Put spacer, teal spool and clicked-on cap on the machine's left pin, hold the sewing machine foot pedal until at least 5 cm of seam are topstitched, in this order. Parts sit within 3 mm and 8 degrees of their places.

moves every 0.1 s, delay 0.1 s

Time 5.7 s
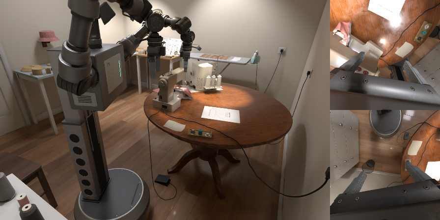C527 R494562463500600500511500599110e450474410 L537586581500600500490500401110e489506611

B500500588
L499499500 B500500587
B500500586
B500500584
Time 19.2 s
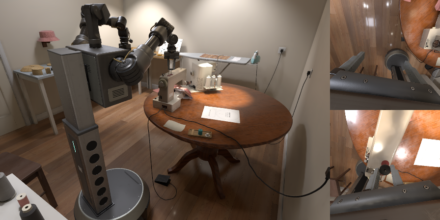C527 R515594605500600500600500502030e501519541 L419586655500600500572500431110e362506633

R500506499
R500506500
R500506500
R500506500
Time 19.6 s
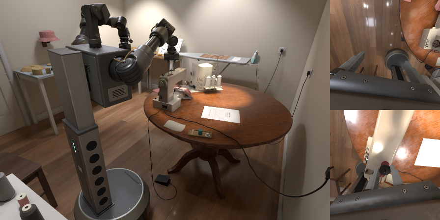C527 R515596605500600500600500502030e502520541 L419586655500600500572500431110e362506633

R500506500
R500506500
R500506499
R500506499
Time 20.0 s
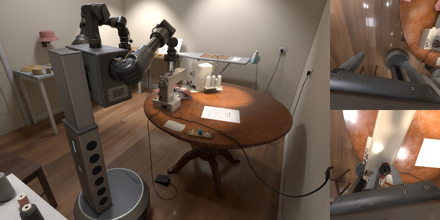C527 R515598605500600500600500502030e503521541 L419586655500600500572500431110e362506633

R500506500
R500507500
R500506500
R500506500
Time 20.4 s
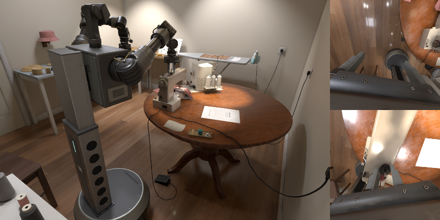C527 R515601605500600500600500502030e504523542 L419586655500600500572500431110e362506633

R500506500
R500506499
R500504499
hold
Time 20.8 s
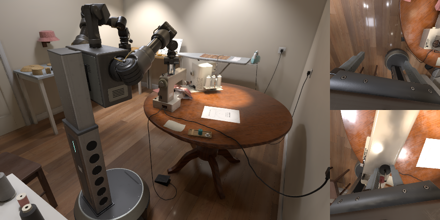C527 R515603605500600500600500502030e505524542 L419586655500600500572500431110e362506633

R500500500
hold
hold
hold
hold
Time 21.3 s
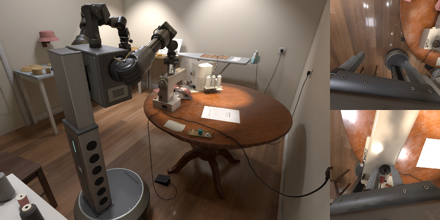C527 R515603605500600500600500502030e505524542 L419586655500600500572500431110e362507633

hold
R500500499500500500510
R500500499500501500507
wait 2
R501496500
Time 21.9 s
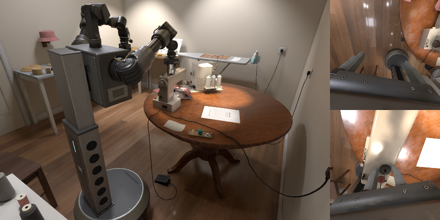C527 R515603605500600500600500501037e505524542 L419586655500600500572500431110e362506633

R500485500
R500474500
R499466500
R501466496499499500503
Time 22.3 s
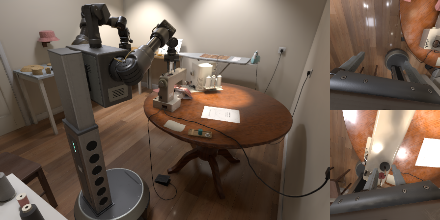C527 R515597605500600500600500501037e503521541 L420586655500600500572500431110e362506633

R505469488
R511477476
R518490462
R523502450500497500500
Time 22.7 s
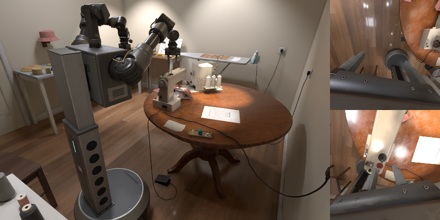C527 R517586599500600499600500502040e502513538 L419586655500600500572500431110e362506633

R524510445500491500500
R523515446500487500500
R522520448500484500500
R521523450500483501500
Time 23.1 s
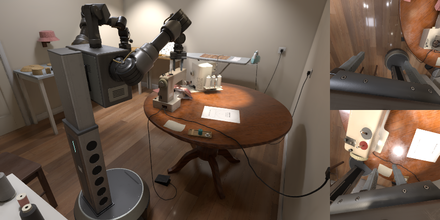C527 R527590578501600500599499514040e521508518 L420586654500600500572500431110e362506633

R521525451499483501500
R522527451499483500500
R522530451500483500500
R520531452500483500500
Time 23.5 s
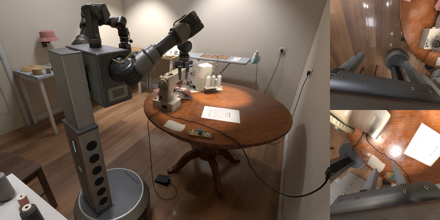C527 R536600559500600500593500537040e535511501 L420586655500600500572500431110e362506633

R520532452500483500500e526522460
R520533454500483500500e523524463
R520535456500483500500e524532461
R519536456499483500500e520531463
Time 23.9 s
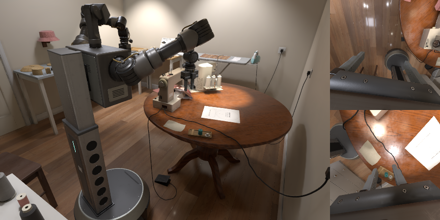C527 R544613540500600500582500558040e545519485 L419586655500600500572500431110e362506633

R519537457500483500500e517533464
R518538458500483500500e515535462
R517540459500483500500
R517541460500483499500
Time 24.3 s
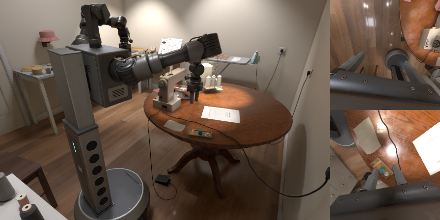C527 R551628523500600500566500575040e553532470 L419586655500600500572500431110e362506633

R517543462500483499500e506534468
R516544465500483500500e505537469
R514545468500485500500e503537473
R512542474500489499500e501531481
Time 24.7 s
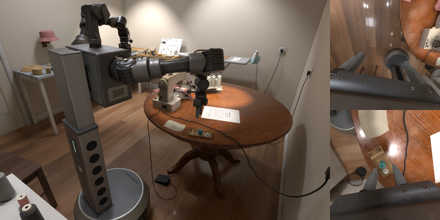C527 R558645509500600500546500589040e556545457 L419586655500600500572500431110e362506633

R507534483500494499500e500524491
R504522492
R501511498
hold
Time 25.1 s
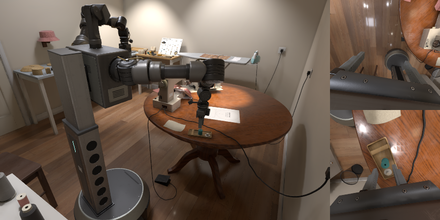C527 R560658503500600500539500592040e556555451 L420586655500600500572500431110e362507633

hold
hold
R499507501
R499514501
R499517501
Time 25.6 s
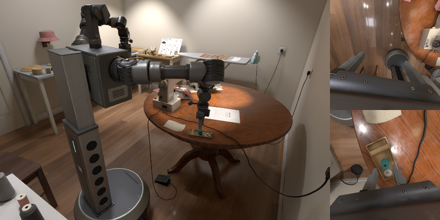C527 R560660503501600500540500592040e556556452 L419586655500600500572500431110e362507633

R500514500
R499513500
R500513500
R500513500
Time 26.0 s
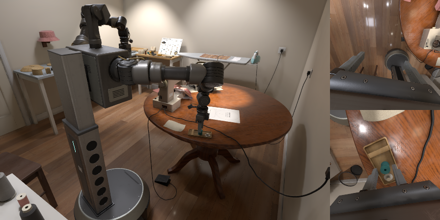C527 R560666503501600500540500592040e556560454 L420586655500600500572500431110e362507633

R500512500
hold
hold
R500500500
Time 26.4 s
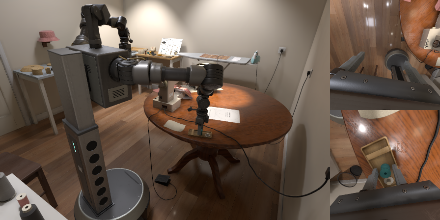C527 R560670503501600500540500592040e557562455 L420586655500600500572500431110e362507633

R500500500500500500481
hold
hold
hold
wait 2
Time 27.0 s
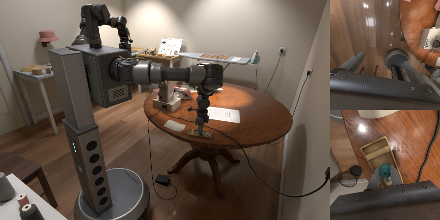C527 R560670503501600500540500592026e557562455 L420586655500600500572500431110e362507633

R500500500500500500493
R500500500500500500504
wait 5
R498489503500500501500
R497477507
R494464514
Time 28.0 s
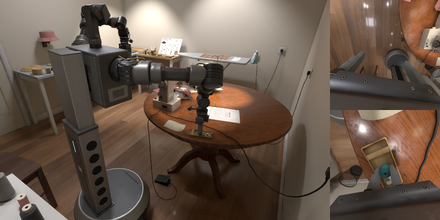C527 R560667504500600500540500592026e557562455 L420586655500600500572500431110e362507633

R490457521500501500500
R487453528500506500500e500473518
R486454531499511500500
R485456533499514500500
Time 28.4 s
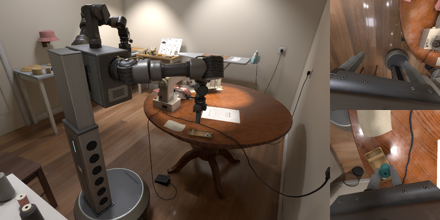C527 R556650512500600500544500590026e557553458 L420586655500600500572500431110e362507633

R485457535500515500500
R484458536500516501500
R484459537500516501500e493471533
R483460538500516500500e489465537
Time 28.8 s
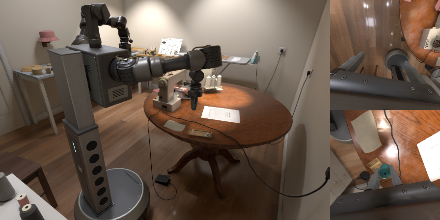C527 R550634526500600500562500578026e556544468 L420586655500600500572500431110e362507633

R483461539500515500500e487467536
R482462540500515500500e484468537
R482463541500516500500e481467537
R482464541500516500500
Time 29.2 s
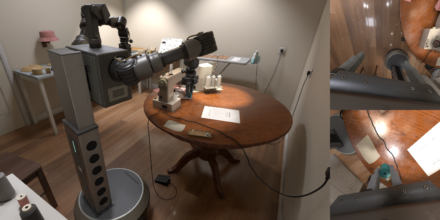C527 R543618542500600500577500564026e551531482 L419586655500600500572500431110e362507633

R481466541500516500500e477473537
R481466543500516500500e474473537
R481467544500515500500e472476537
R481470544501515500500e472482537
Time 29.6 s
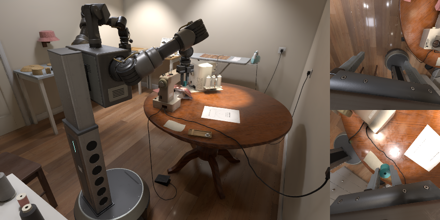C527 R535604558500600499589500545026e541519498 L420586655500600500572500431110e362506633

R480471545501515500500e467481538
R480473546500516500500e463484540
R479475548500516500500e461490542
R478479549500516500500e458495543
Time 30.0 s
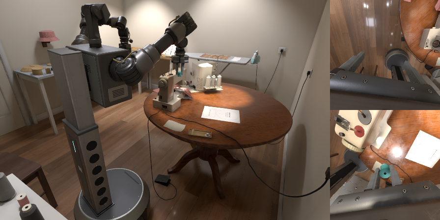C527 R528593576500600500597500525026e528511513 L420586655500600500572500431110e362506633

R478482550500515500500e453498543
R479486549500513500500e449504545
R481491545501511500500
R484496536
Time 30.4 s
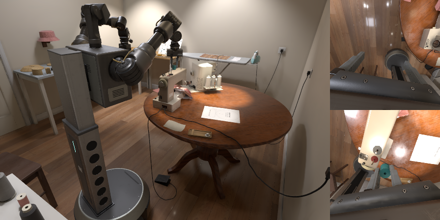C527 R519586596499600499600501505026e510511531 L419586655500600500572500431110e362506633

R490500525
R495501513
R499500504500500500500
hold
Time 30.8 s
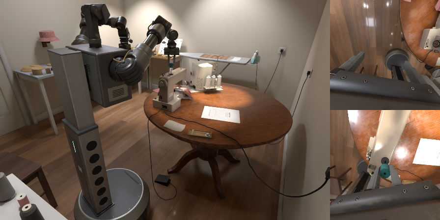C527 R515586605500600500600500502026e498516541 L419586655500600500572500431110e362506633

hold
hold
R500501500
R501502500
R501504500
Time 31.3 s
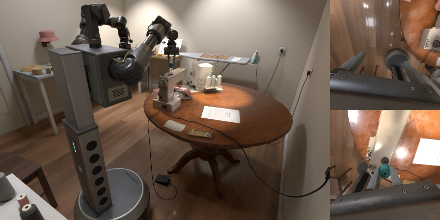C527 R515586605500600500600500502026e497516542 L419586655500600500572500431110e362506633

R500505500500500499500
R500506500
R500506500
R500506499
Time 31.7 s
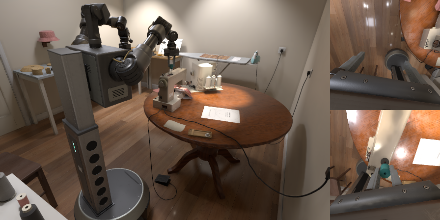C527 R515588605500600500600500502026e498517542 L419586655500600500572500431110e362506633

R500506499
R500506499
R500506500
R499506500
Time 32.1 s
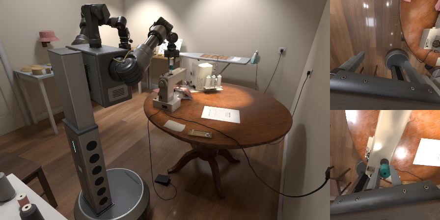C527 R515591605500600500600500502026e499518542 L420586655500600500572500431110e362506633

R500506500
R500506500
R500507500
R500507500
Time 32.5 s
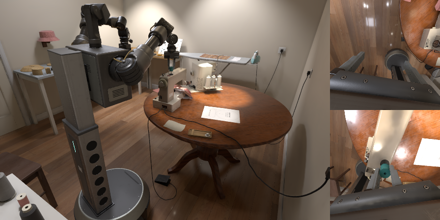C527 R515593605500600500600500502026e500519542 L419586655500600500572500431110e362506633

R500506500
R500506500
R500506499
R500506499
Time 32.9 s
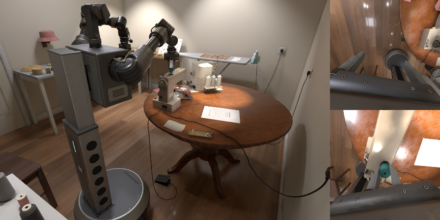C527 R515596605500600500600500502026e501520542 L419586655500600500572500431110e362506633

R500505499
R500506500
R500506500
R500506500
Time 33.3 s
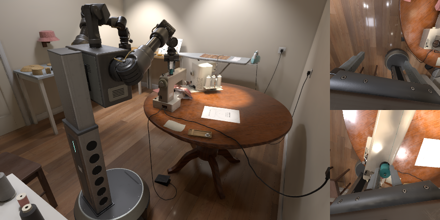C527 R515598605500600500600500502026e503521542 L419586655500600500572500431110e362506633

R500505500
hold
R500500500
hold
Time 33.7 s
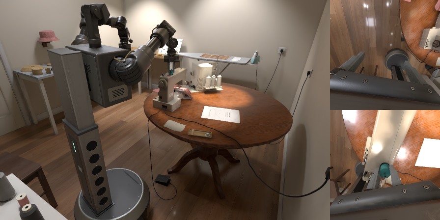C527 R515599605501600500600499502026e503522542 L419586655500600500572500431110e362506633

hold
hold
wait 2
R500500499500500500514
hold
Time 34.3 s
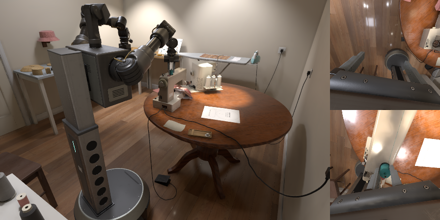C527 R515599605500600500600500502026e503522542 L419586655500600500572500431110e362506633

hold
hold
hold
R500493500
